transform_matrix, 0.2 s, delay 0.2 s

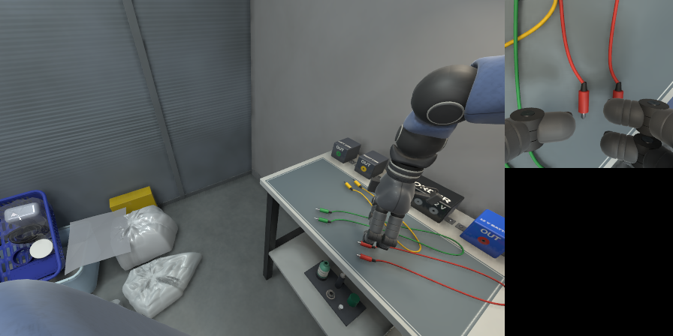R 570 63 58, -11 -3 -99, -94 -31 12, 21, tips 0 -22 159, 15 21 160, -15 21 160. Base. Camera 119 57 523, 58 55 -61, 69 -73 0
matrix: 0.311 -0.944 -0.112 0.570 -0.951 -0.309 -0.033 0.063 -0.003 0.116 -0.993 0.058; gripper: 0.021; thumb: 0.000 -0.022 0.159; index: 0.015 0.021 0.160; middle: -0.015 0.021 0.160
base: 0.000 0.000 0.000

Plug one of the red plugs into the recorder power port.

matrix: 0.332 -0.937 -0.112 0.573 -0.943 -0.330 -0.034 0.056 -0.005 0.117 -0.993 0.015; thumb: 0.000 -0.022 0.158
